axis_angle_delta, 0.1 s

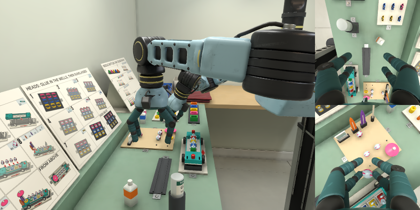R 455 -97 114, 40 -25 -88, -55 -83 -1, 18, tips 19 -17 131, 19 17 131, -19 19 132, -19 -19 132. L 453 259 201, 0 0 -100, 100 2 0, 69, tips 19 43 131, 19 -43 131, -19 -43 131, -19 43 131. Base. Camera 345 814 450, 16 -95 -28, -99 -16 -1

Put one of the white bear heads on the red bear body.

right position: -2.9 -0.7 -0.1; rotation: -0.04 0.05 -1.00 12.0; thumb: 0.0 0.0 0.0; index: 0.0 0.0 0.0; middle: 0.0 -0.9 -0.3; ring: 0.0 0.8 -0.2
left position: 0.0 0.0 0.0; rotation: 0.99 -0.10 0.00 0.1; gripper: 7.0; index: 0.0 0.0 0.0; middle: 0.0 0.0 0.0; ring: 0.0 0.0 0.0
base: 0.0 0.0 0.0
